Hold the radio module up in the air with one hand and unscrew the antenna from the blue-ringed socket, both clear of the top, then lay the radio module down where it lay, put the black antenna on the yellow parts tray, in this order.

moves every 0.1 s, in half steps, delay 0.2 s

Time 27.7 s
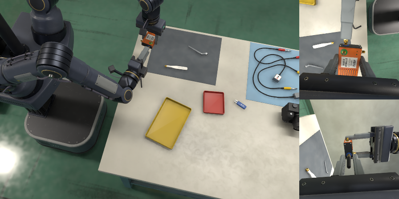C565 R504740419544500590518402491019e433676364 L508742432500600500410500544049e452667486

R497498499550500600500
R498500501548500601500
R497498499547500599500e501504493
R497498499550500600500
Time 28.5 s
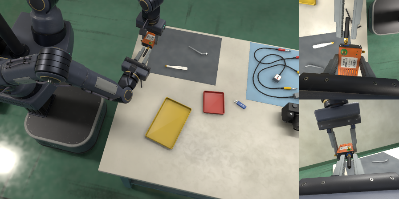C565 R504740419544500590586528457019e432677360 L508742432500600500410500544049e452667486

R498498501551500602500e501504493
R497498499547500599500
R497498499547500599500
R497498499551500602500e502504495
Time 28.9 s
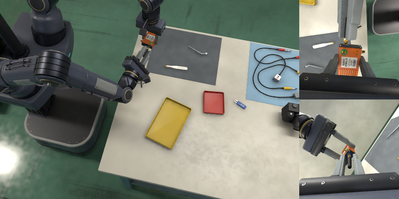C565 R504740420544500590541589480019e432677358 L508742432500600500410500544049e452667486

R498500501550500600500
R498500501544500592500
R498498501527500556500
hold
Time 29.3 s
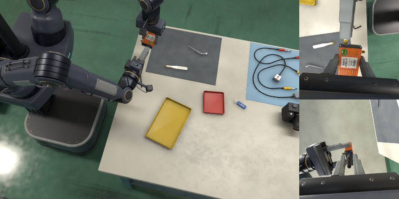C565 R504740419544500590470594515019e432678357 L508742432500600500410500544049e452667486

R497498499501500502500
R497498499500500500481
hold
hold
hold
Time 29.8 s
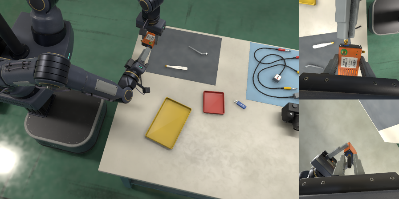C565 R504740419544500590455587522019e432678356 L508742432500600500410500544049e452667486

hold
hold
R498498501496500491500
R498498501478500455500e503502507
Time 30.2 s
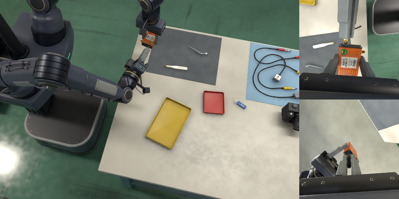C565 R504740419544500590455587522008e432678356 L508742432500600500410500544049e452667486

R498498501461500419500
R498498501453500401500
R498498501453500401500e504502509
R498498501451500397500
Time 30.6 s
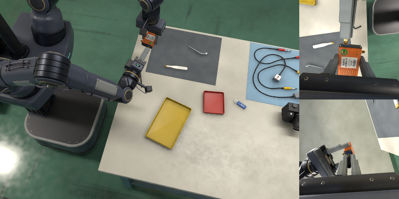C565 R504740419544501590492600503008e432678357 L508742433500600500410500544049e452667486

R498498501453500401500
R498498501452500399500e504500509
R498498501452500399500
R498498501450500400500
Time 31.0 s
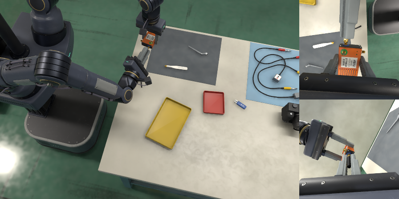C565 R504740419544500590560574470008e432677359 L508742433500600500410500544049e452667486

R498498501450500400500e503500512
R498498501452500399500
R498498501452500399500
R498496501452500399500e503500512
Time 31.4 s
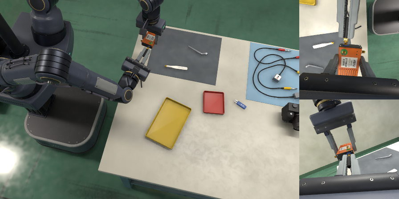C565 R504740419544500590590501456008e432677361 L508742433500600500410500544049e452667486

R498496501450500400500
R498498501450500400500
R498498501452500399500e505502511
R497498499451500397500
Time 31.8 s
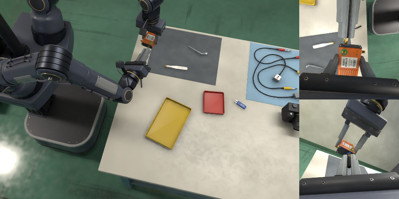C565 R504740419544501590562428470008e432676363 L508742433500600500410500544049e452667486

R496498500450500400500
R496498500451500401500e504500514
R496498500452500399500
R497498499452500399500
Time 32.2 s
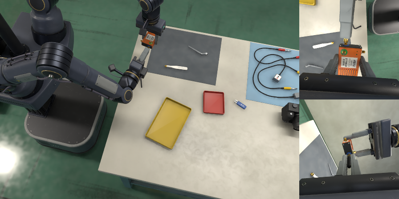C565 R504740419544500590495400503008e433676365 L507742432500600500410500544049e452667486

R497498497449500398500e504502514
R497498497450500400500
R497498497452500399500
R497500497452500399500e504502514
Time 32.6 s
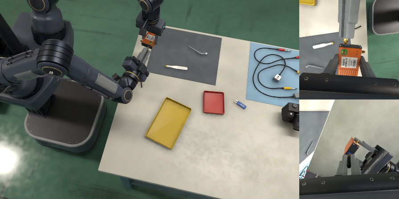C565 R504740419544500590431436534008e433676368 L507742432500600500410500544049e452667486

R497500497456500408500
R497498497472500445500
hold
hold
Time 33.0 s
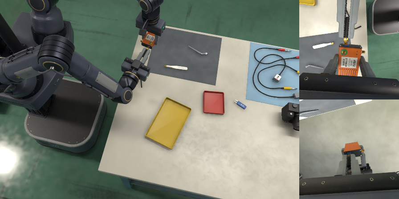C565 R504740419544500590410506544008e433675370 L507742432500600500410500544049e452667486

R497500497502500499500
hold
hold
R497498497500500500510
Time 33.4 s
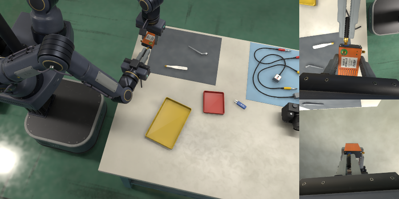C565 R504740419544500590411510544008e434676370 L507742432500600500410500544049e452667486

hold
hold
hold
R497500497
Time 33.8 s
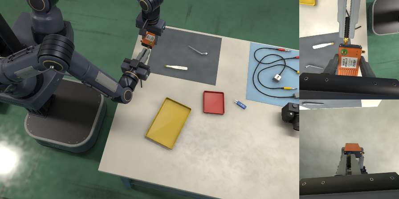C565 R504740419544500590411511544008e433675370 L507742432500600500410500544049e452667486

hold
R497500499505500511500
R498498501523500547500
R498498501539500581500e500504491
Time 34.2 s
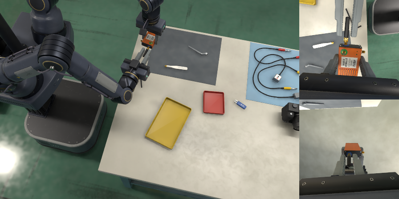C565 R504740419544500590411509544018e433675370 L508742433500600500410500544049e452667486

R498498501548500597500
R498498501550500600500
R498498501550500600500e502504488
R498498501550500600500
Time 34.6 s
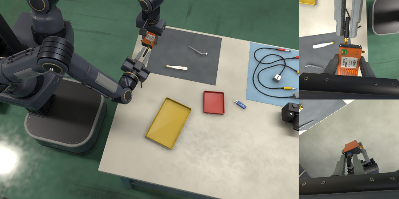C565 R504740419544500590423448538018e433676367 L508742433500600500410500544049e452667486

R499498503550500600500
R498498501547500599500e500504491
R498498501548500601500
R498498501549500599500
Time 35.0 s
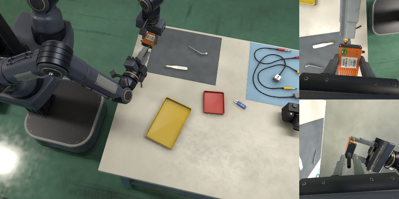C565 R504740419544500590482402508018e433676365 L508742432500600500410500544049e452667486

R498498501550500600500e502506490
R498498501550500600500
R498498501549500599500
R497498499551500602500e500504491
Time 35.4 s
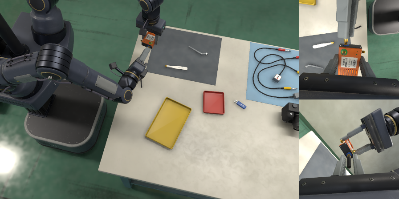C565 R504740419544500590552418475018e432676363 L508742432500600500410500544049e452667486

R497498499551500602500
R498498501550500600500
R497500499549500599500e501504493
R497498499547500599500
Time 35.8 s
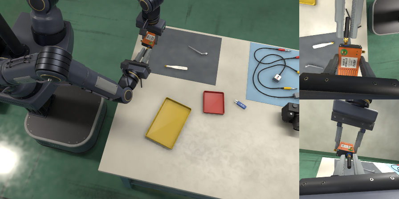C565 R504740419544500590589487456018e432677360 L508742433500600500410500544049e452667486

R498498501547500599500
R498498501551500602500
R497500499550500600500e503506497
R497500499551500602500
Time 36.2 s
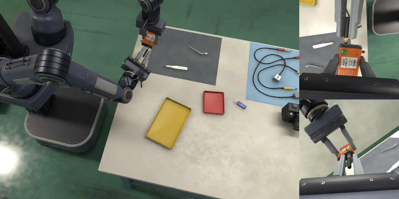C565 R504740419544500590570563465018e432677358 L508742433500600500410500544049e452667486

R498498501550500600500
R497498499548500601500
R498498501548500601500e499502498
R496498502544500592500
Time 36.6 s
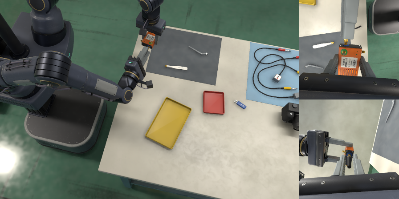C565 R504740419544500590506600497018e432678357 L508742432500600500410500544049e452667486

R496498502528500555500
R497498499511500521500
hold
R498498501500500500482
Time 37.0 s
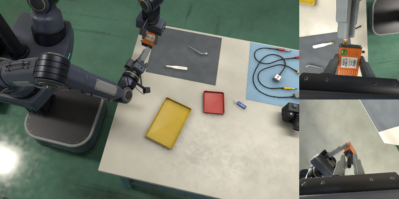C565 R504740419544500590455587522018e431678356 L508742432500600500410500544049e452667486

hold
hold
R497498499
hold
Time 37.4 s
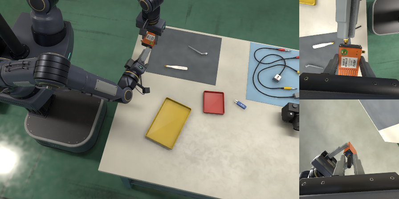C565 R504740419544500590455586522010e431678356 L508742432500600500410500544049e452667486

hold
R497498499495500489500
R497498499477500453500
R498498501461500419500e504500509
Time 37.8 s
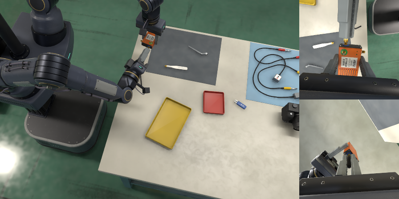C565 R504740419544500590457588521008e431678356 L508742432500600500410500544049e452667486

R498498501452500403500
R498498501453500401500
R497498499452500399500e503502507
R497498499452500399500
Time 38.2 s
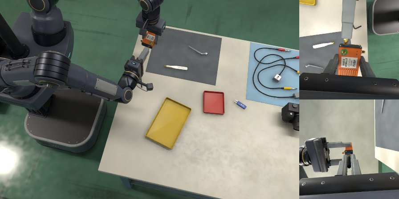C565 R504740419544500590520597490008e432677358 L508742432500600500410500544049e452667486

R498498501452500399500
R498498501452500399500e504500509
R497498499452500399500
R497498499453500401500
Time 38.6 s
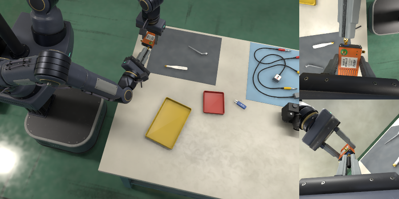C565 R504740419544500590578550462008e432677359 L508742432500600500410500544049e452667486

R498498501451500401500e503500512
R498498501450500400500
R498496501451500397500
R497498499451500397500e505500511
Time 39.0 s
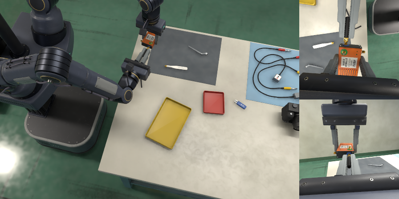C565 R504740419544501590586472458008e432677361 L508742433500600500410500544049e452667486

R497498499451500397500
R496498502450500400500
R497498499450500400500e503502512
R497498499452500399500
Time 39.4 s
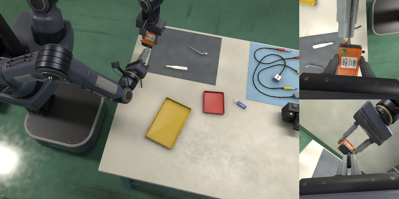C565 R504740419544500590540410481008e433676363 L508742433500600500410500544049e452667486

R497498499452500399500
R497498497450500400500e503500512
R495498498450500400500
R495498498450500400500
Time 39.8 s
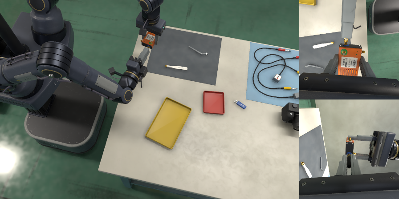C565 R504740419544500590468407516008e433676366 L508742432500600500410500544049e452667486

R497498497450500400500e504502514
R497498497451500397500
R497498497452500399500
R496500495456500408500e504502514
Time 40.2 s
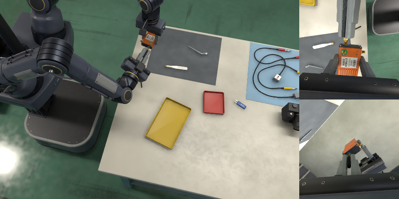C565 R504740419544500590417463541008e433676368 L507742432500600500410500544049e452667486

R496498495473500442500
hold
R497498497499500498500
hold
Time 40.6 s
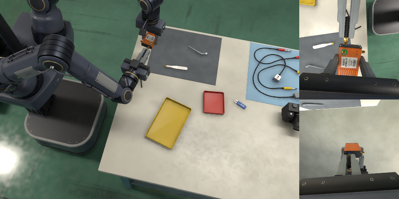C565 R504740419544500590411510544008e433676370 L507742432500600500410500544049e452667486

R497500497500500500510
hold
hold
hold
R497498499507500510500
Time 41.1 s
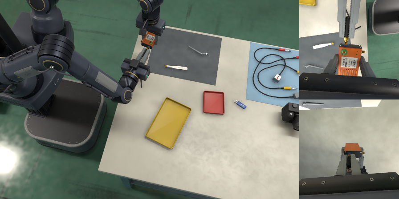C565 R504740419544500590411510544016e433675370 L508742432500600500410500544049e452667486

R498498501524500544500
R498498501539500581500
R498498501547500597500e500502489
R496498502549500599500
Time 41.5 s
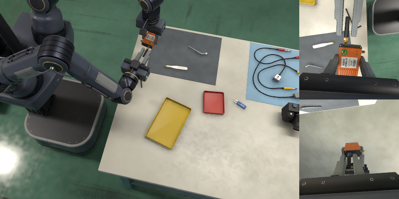C565 R504740418544500590411485544018e433676368 L508742433500600500410500544049e452667486

R496498502550500600500
R498498501550500600500e500504489
R498498501550500600500
R499498503549500599500
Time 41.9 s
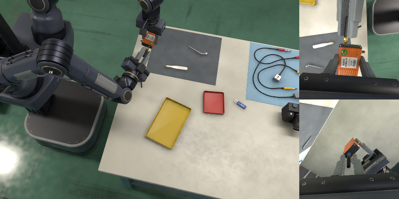C565 R504740419544500590449418525018e433676366 L508742433500600500410500544049e452667486

R500498500550500600500e502504490
R498498501549498599500
R498500501550498600500
R497500499547500599500e500504491
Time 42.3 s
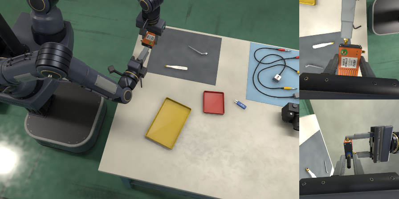C565 R504740419545500590519402490018e433676364 L508742432500600500410500544049e452667486

R497498499548500601500
R496496502549500599500
R498498501550500600500e501504493
R497498499549500599500
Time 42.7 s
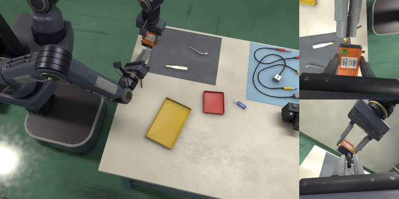C565 R504740419544500590577449462018e432677361 L508742433500600500410500544049e452667486

R498498501550500600500
R497498499549500603500e499504494
R497500499547500599500
R498498501549500599500
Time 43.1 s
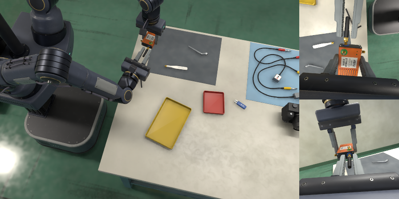C565 R504740419544500590586528458018e432677359 L508742432500600500410500544049e452667486

R498498501550500600500e501504493
R497498499548500601500
R497500499549500603500
R497500499550500600500e500504496
